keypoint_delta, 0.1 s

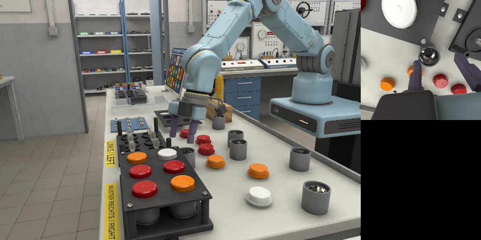R 17 245 665, -18 97 -16, -69 -1 72, 57. Base. Camera 335, -1 28 96, 100 3 0

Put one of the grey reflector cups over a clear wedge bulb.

R509510491500501500500501499 B500500500
